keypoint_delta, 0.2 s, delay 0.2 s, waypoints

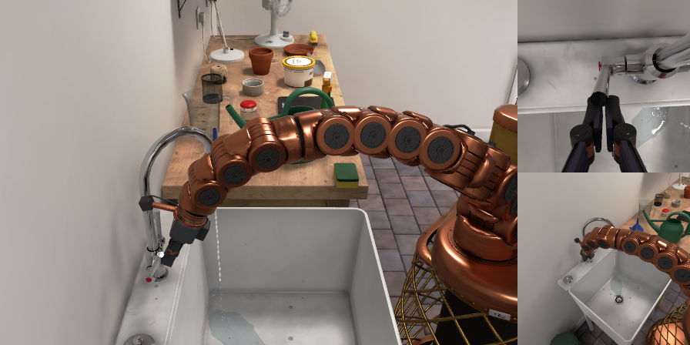R -206 754 866, -44 90 5, 3 -4 100, 2. Camera 1730, -1 53 85, 100 1 0

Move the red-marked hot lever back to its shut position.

R471490500497499496498499505
